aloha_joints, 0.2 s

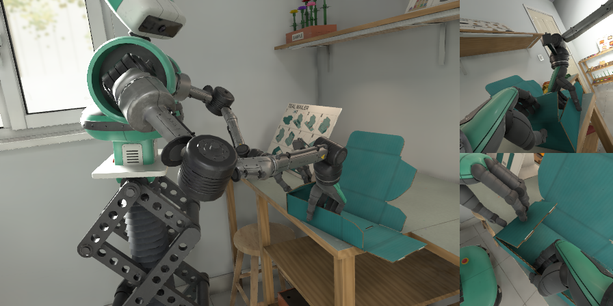R joints 41 45 -49 90 74 -71 0, 449 -174 24, -46 7 -88, 74 58 -34, 0, tips 16 38 122, 19 52 124, 3 52 125, -12 48 120, -28 51 109. L joints 72 36 -116 108 -47 -43 131, 446 -62 76, 40 -54 -74, -66 39 -64, 41, tips 15 -20 124, 22 -78 126, 4 -73 125, -12 -74 122, -28 -76 109. Torso joints 288. Base. Camera 180 -1002 422, 7 97 -23, 99 -9 -9
[1.261, 0.633, -2.022, 1.892, -0.825, -0.749, 2.289, 0.42, 0.015, -0.020, 0.124, 0.022, -0.078, 0.126, 0.004, -0.073, 0.125, -0.012, -0.074, 0.122, -0.028, -0.076, 0.109, 0.714, 0.791, -0.863, 1.564, 1.291, -1.238, 0.005, 0.00, 0.016, 0.038, 0.122, 0.019, 0.052, 0.124, 0.003, 0.052, 0.125, -0.012, 0.048, 0.120, -0.028, 0.051, 0.109, 0.288, 0.000, 0.000, 0.000]

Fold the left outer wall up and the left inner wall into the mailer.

[1.268, 0.667, -2.008, 1.814, -1.157, -0.545, 2.461, 0.31, 0.016, -0.030, 0.123, 0.021, -0.072, 0.125, 0.004, -0.072, 0.125, -0.012, -0.072, 0.122, -0.028, -0.074, 0.109, 0.718, 0.778, -0.873, 1.545, 1.292, -1.250, -0.004, 0.00, 0.017, 0.070, 0.106, 0.020, 0.034, 0.115, 0.005, 0.044, 0.121, -0.012, 0.046, 0.119, -0.027, 0.051, 0.109, 0.287, 0.000, 0.000, 0.000]
